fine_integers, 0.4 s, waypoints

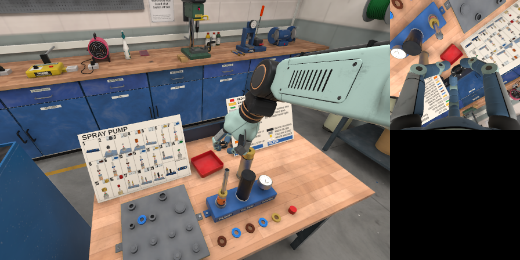R 459 129 291, 22 27 -94, 61 71 35, 27, tips 0 -19 144, 21 8 146, -22 8 146. Base. Camera 62 212 669, 78 2 -62, 3 -100 0
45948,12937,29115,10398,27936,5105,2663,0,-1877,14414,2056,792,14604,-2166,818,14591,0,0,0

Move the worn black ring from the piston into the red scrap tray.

60787,16705,27157,12574,28517,894,1195,0,-1859,14408,1107,707,14248,-1256,663,14272,3,-16,-4
